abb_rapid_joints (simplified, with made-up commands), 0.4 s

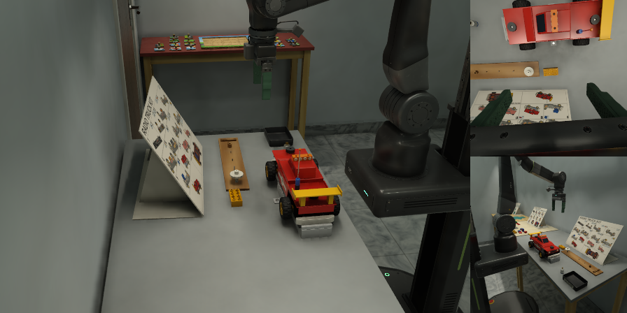R joints -4 14 91 0 75 4, 455 -36 340, 0 0 -100, 0 100 0, 110. Torso joints 446. Base. Camera 693 1149 776, -13 -87 -47, -99 14 0
MoveAbsJ [-4.4,13.9,91.1,0.1,75.0,4.4], v10, fine, tool0;
g_MoveTo 110.0;
Set_torso [446.4];
Set_base [0.0,0.0,0.0];

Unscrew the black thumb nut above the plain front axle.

MoveAbsJ [-4.5,14.0,91.0,0.0,75.0,4.4], v40, fine, tool0;
Set_base [6.0,-8.1,-0.7];
